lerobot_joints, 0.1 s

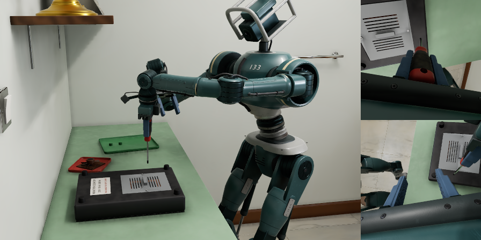R joints 51 35 -31 113 -91 99 -27, 417 -97 286, 0 60 -80, 100 0 0, 56. L joints 91 1 -86 56 -83 87 16, 537 -56 233, -6 -18 -98, -63 -76 18, 31. Torso joints 417. Base. Camera 1178 1298 659, -49 -84 -25, -86 50 -1
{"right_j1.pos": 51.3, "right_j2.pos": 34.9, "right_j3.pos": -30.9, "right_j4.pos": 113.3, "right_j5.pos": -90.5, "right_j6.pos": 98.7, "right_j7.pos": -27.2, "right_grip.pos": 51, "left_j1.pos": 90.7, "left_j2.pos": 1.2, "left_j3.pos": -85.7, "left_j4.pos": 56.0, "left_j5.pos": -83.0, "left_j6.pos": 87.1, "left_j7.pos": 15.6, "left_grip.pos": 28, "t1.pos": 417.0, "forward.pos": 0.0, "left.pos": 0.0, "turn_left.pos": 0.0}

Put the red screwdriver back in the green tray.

{"right_j1.pos": 51.3, "right_j2.pos": 34.9, "right_j3.pos": -30.9, "right_j4.pos": 113.3, "right_j5.pos": -90.5, "right_j6.pos": 98.7, "right_j7.pos": -27.1, "right_grip.pos": 51, "left_j1.pos": 88.3, "left_j2.pos": 7.3, "left_j3.pos": -82.4, "left_j4.pos": 65.0, "left_j5.pos": -80.3, "left_j6.pos": 83.4, "left_j7.pos": 22.5, "left_grip.pos": 0, "t1.pos": 417.1, "forward.pos": 0.0, "left.pos": 0.1, "turn_left.pos": 0.0}
